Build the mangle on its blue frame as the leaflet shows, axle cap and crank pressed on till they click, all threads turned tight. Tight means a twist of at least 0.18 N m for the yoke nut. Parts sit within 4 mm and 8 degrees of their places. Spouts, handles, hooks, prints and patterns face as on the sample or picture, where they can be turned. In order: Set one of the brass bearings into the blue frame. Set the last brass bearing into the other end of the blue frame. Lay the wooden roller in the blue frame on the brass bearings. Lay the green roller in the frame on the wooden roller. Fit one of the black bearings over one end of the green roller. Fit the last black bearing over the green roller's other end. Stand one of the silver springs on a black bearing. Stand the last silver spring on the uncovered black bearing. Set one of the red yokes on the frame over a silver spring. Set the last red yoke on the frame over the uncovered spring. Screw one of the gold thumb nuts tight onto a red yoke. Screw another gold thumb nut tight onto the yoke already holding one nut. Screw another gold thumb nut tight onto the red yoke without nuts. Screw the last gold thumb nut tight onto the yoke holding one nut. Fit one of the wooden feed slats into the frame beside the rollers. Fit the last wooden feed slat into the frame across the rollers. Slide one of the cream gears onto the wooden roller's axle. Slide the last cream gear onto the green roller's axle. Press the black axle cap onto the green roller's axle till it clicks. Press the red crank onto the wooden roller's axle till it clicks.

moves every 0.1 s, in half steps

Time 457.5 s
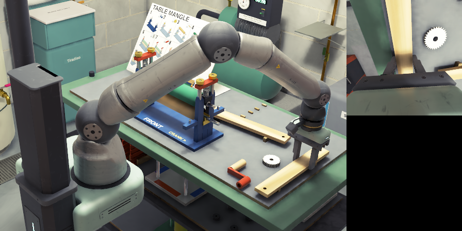C530 R602720564500600500430500571044e530614536

Re490486549
Re487484570
R500500503e489490557
Re490494549
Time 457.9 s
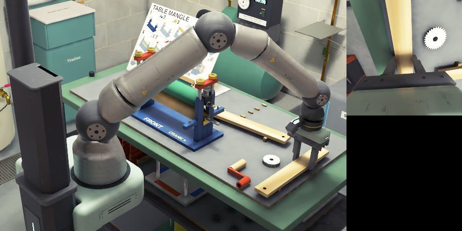C530 R602720564500600500430500571044e528612547

Re490498549
Re490500549
Re492502550
R500496500e491502546
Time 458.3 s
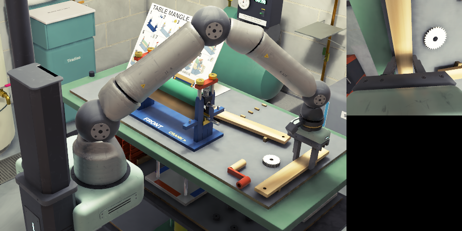C530 R602720564500600500430500571044e527612558

R496478501e484492528
R488454504
R468430515500500500500
R448414524
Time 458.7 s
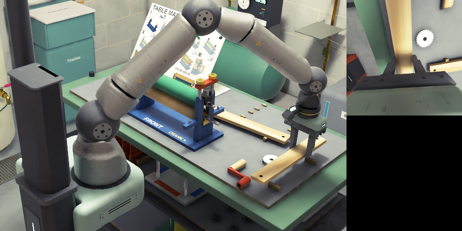C530 R599711566500600500430500571044e520607562

R434406527
R430408528
R426412529
R421414530
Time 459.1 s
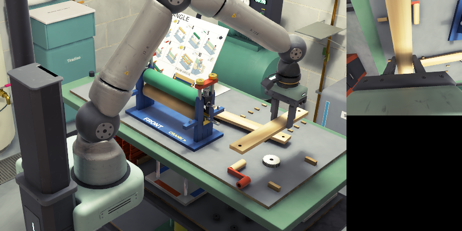C530 R581688573501600500430500571044e502593561

R417418531
R413422529498498501500
R410428528500490500500
R407432531500480500500
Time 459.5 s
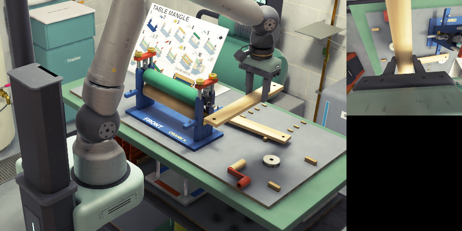C530 R562671579501600500426500567044e482583555

R403436532498472501500
R401440533500466503500
R398446533501462502500
R395450533500460500500
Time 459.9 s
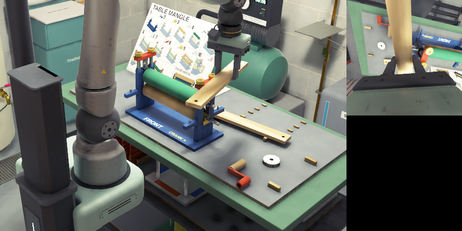C530 R539659586501600501411501545044e464578545

R393456532500460500500
R391464533500462500500
R391472536500462500500
R388478539500460500500
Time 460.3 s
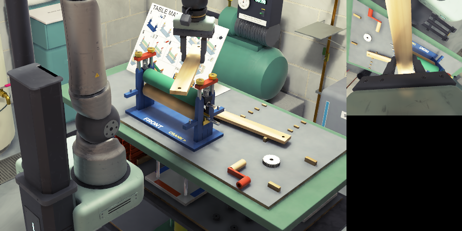C530 R515651594502600501401501517044e450578533

R388486539500460500500
R388496539498462501500
R389510543500462500500
R394526547500462500500
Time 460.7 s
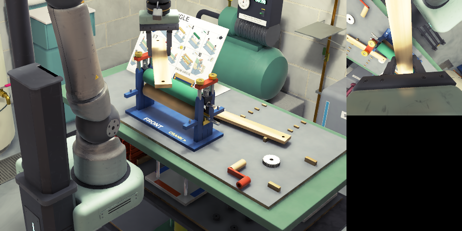C530 R490652602502600502401502488044e444580525

R405546548500460500500
R420566551500460500500
R444586552500462500500
R473602550500462500500
